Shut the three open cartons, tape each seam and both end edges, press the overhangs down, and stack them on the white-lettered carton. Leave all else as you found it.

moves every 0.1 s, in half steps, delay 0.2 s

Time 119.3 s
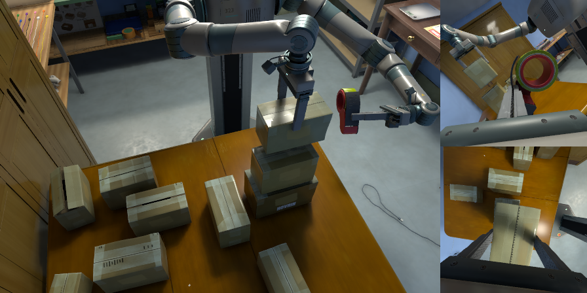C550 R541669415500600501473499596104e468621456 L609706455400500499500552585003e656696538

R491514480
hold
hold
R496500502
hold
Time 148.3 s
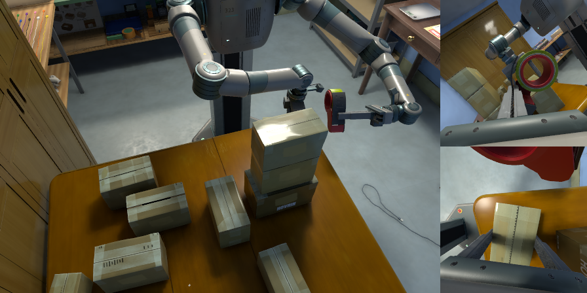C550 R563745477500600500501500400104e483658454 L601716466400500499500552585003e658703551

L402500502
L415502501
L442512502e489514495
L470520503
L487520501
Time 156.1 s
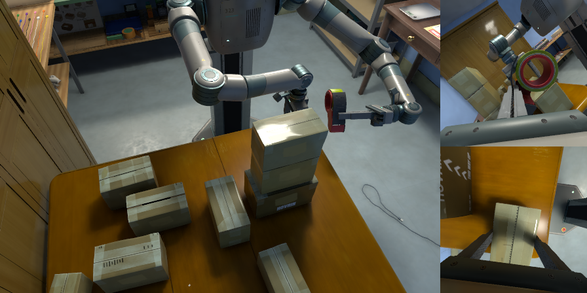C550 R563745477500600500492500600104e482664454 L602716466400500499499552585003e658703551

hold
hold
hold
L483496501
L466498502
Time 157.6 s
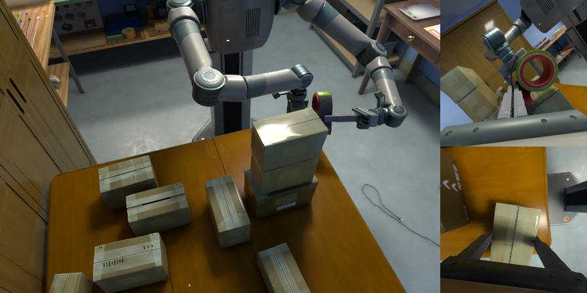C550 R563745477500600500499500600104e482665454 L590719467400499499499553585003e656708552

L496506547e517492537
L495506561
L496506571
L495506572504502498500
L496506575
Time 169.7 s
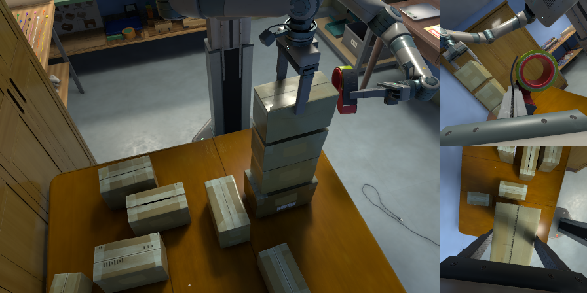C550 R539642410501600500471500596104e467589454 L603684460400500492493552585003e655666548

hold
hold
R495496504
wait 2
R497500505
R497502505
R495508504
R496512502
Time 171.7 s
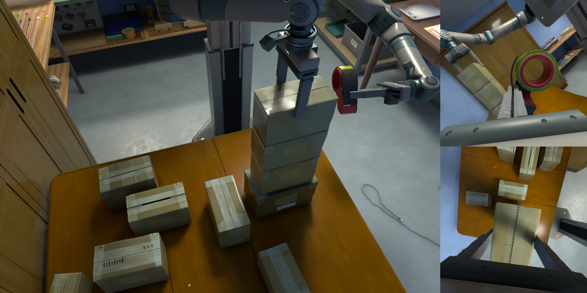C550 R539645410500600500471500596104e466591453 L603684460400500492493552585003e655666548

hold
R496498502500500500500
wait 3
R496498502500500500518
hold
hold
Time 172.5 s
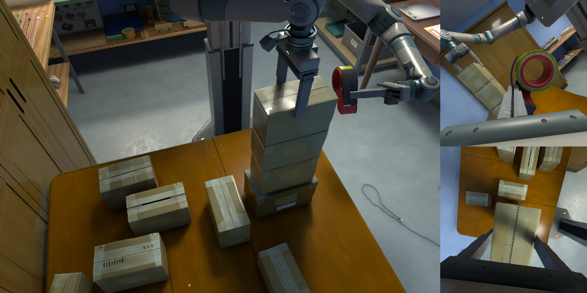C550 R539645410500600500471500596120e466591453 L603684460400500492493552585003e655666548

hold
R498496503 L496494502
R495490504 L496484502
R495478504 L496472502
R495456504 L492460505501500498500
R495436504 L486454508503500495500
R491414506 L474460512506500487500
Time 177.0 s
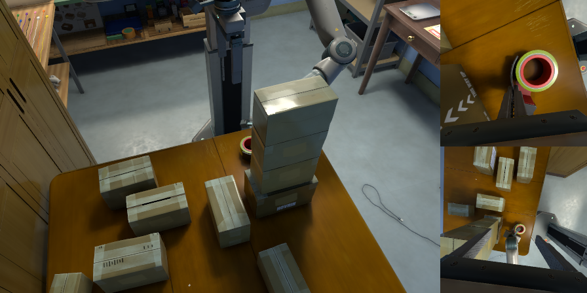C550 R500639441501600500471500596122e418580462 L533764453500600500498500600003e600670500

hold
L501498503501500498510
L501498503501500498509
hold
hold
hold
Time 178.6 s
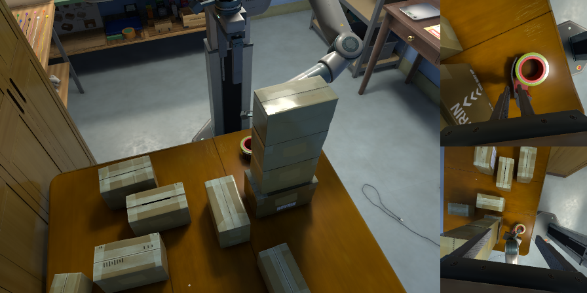C550 R500639441501600500471500596122e418580462 L533746453500600500497500600044e604663497

L501372503
L501378503500500500509
L501398503
L501424503
L501456503
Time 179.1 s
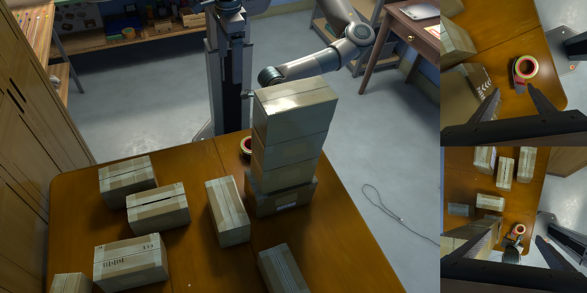C550 R500639441501600500471500596122e418580462 L533723453500600500497500600076e609650493

hold
hold
hold
hold
R490496513 L505494515
R476492523 L510492530
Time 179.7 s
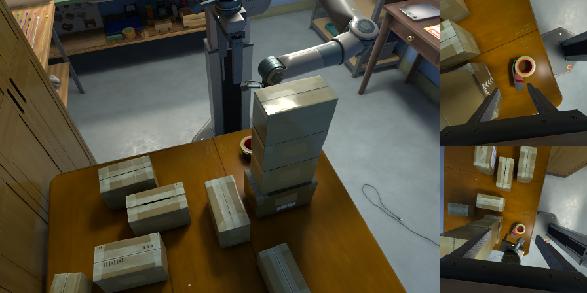C550 R500639441501600500471500596122e418580462 L533719453500600500497500600076e609647492

R454486540 L519486557
R435480556 L524482579
R421476566 L528478595
R417476569 L527476600
R429482557e435498537 L524480586
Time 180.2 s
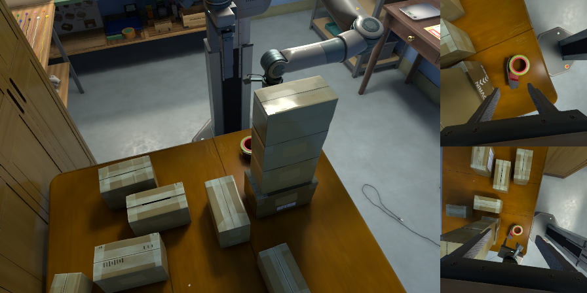C550 R491636448501600500471501596122e408580466 L536716464500600500497500600076e616647495

R447486543 L519486564
R471492524 L512492538
R487496513
hold
hold
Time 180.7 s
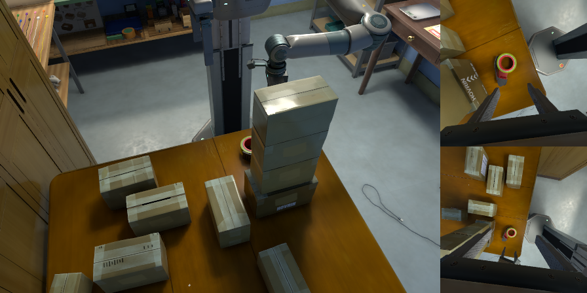C550 R481634456501600500471501596122e398580472 L540714476500600500497500600076e622647498

hold
hold
hold
hold
hold
hold
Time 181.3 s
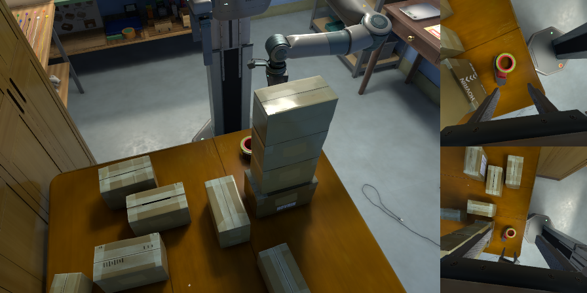C550 R480634456501600500471500596122e398580472 L540714476500600500497500600076e622647498

R502498504
hold
hold
hold
hold
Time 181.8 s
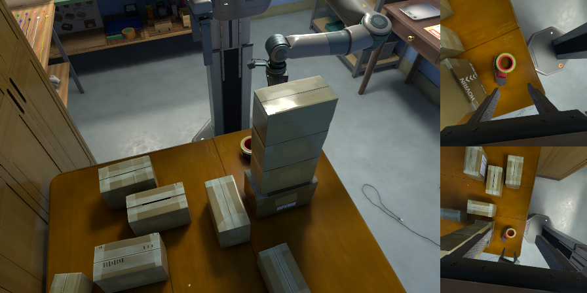C550 R480634456501600500471500596122e398580472 L540714476500600500497500600076e622647498

hold
hold
hold
hold
hold
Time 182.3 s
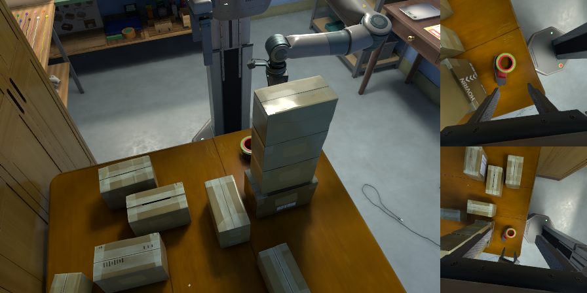C550 R480634456501600500471500596122e398580472 L540714476500600500497500600076e622647498

done
